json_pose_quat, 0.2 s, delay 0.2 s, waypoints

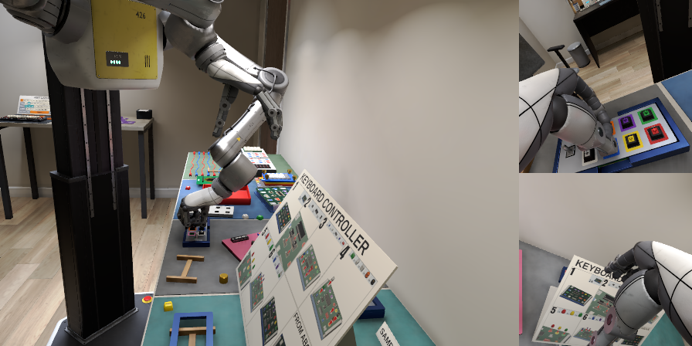R 621 -98 355, 5 3 -100, 91 41 6, 104, tips 9 -10 133, 25 112 135, 7 113 135, -11 113 131. L 373 5 23, -21 7 -98, 66 75 -9, 0, tips 19 -43 121, 20 -58 122, 7 -48 71, -11 -45 63. Base. Camera 1036 -698 480, -51 81 -28, 84 54 6
{"right": {"position": [0.621, -0.098, 0.355], "rotation": [0.015, 0.544, 0.838, 0.025], "gripper": 0.104, "thumb": [0.009, -0.010, 0.133], "index": [0.025, 0.112, 0.135], "middle": [0.007, 0.113, 0.135], "ring": [-0.011, 0.113, 0.131]}, "left": {"position": [0.373, 0.005, 0.023], "rotation": [0.112, -0.356, -0.928, 0.003], "gripper": 0.000, "thumb": [0.019, -0.043, 0.121], "index": [0.020, -0.058, 0.122], "middle": [0.007, -0.048, 0.071], "ring": [-0.011, -0.045, 0.063]}, "base": [0.000, 0.000, 0.000]}

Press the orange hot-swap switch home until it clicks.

{"right": {"position": [0.622, -0.099, 0.355]}, "left": {"position": [0.373, 0.006, 0.019], "thumb": [0.019, -0.045, 0.121], "index": [0.020, -0.056, 0.122], "middle": [0.007, -0.048, 0.070], "ring": [-0.011, -0.045, 0.064]}}
